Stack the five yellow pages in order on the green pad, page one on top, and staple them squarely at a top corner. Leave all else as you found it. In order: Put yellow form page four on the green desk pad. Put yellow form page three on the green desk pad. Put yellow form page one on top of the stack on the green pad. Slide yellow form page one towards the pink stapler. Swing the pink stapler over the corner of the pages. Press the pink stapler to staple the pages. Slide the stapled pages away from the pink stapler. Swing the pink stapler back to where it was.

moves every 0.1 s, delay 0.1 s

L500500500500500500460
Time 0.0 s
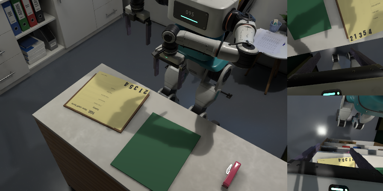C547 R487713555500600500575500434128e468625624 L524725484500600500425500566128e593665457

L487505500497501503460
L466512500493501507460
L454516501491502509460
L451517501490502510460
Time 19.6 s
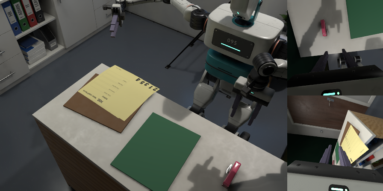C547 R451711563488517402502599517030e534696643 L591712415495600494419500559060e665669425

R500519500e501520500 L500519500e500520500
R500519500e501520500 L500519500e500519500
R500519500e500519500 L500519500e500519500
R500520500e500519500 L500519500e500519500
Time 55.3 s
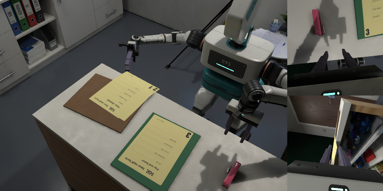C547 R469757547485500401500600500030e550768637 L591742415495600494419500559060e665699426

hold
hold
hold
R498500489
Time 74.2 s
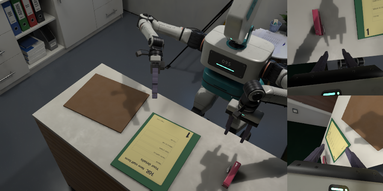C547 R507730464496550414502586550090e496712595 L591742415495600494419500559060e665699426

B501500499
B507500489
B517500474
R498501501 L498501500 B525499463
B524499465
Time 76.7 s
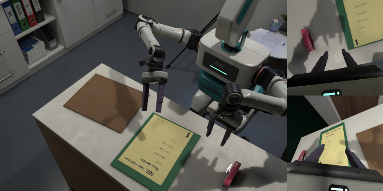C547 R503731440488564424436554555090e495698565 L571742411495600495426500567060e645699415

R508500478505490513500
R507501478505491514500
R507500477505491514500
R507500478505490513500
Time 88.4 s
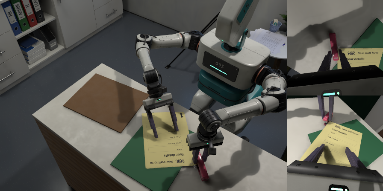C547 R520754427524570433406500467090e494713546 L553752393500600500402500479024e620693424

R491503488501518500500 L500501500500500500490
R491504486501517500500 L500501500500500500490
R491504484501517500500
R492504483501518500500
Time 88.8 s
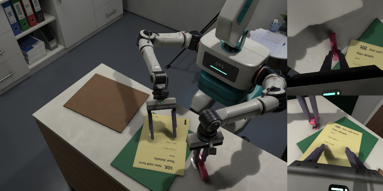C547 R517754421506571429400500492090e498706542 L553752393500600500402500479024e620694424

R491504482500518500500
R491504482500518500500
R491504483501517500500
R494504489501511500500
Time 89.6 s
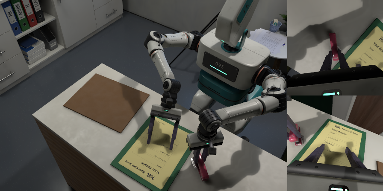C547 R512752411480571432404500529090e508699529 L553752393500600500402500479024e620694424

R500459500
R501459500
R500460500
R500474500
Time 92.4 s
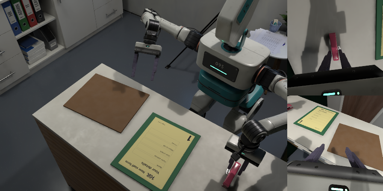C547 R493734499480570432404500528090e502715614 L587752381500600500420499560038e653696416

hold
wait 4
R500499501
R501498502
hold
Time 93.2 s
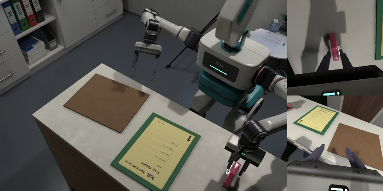C547 R493734499480571432404500529090e502714614 L587752381500600500420500560038e653696416

R500500501
hold
R500500500
L500495501500500500522e499494503
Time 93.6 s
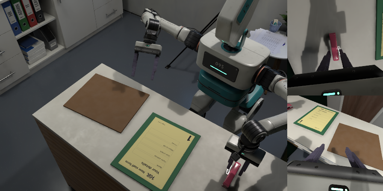C547 R493734499480571432404500529090e502715614 L587752381500600500420500560038e653696416

L502475503
L507457507499500499500
L517456517
L525461526500500500500
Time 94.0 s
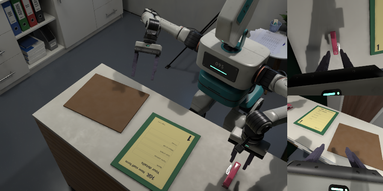C547 R493734499480571432404500529090e502715614 L589739384500600500420501560052e653692418

L529464528
L526469526e523489510
L515482516e512493506
hold
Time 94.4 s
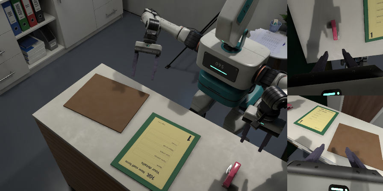C547 R493733499480571432404500529090e502715614 L601725395500600499420500560060e664687422

hold
hold
hold
hold
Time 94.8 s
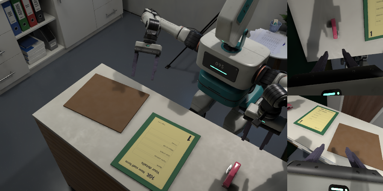C547 R493734499480571432404500529090e502715614 L601724396500600500420500560060e665686422

hold
hold
hold
hold
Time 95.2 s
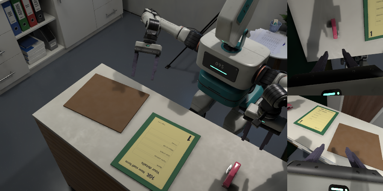C547 R493734499480571432404500529090e502715614 L601725396500600500420500560060e664686422

hold
hold
hold
hold
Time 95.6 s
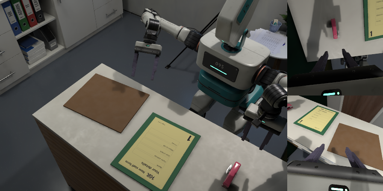C547 R493734499480571432404500529090e502715614 L601725396500600500420500560060e664686422

done
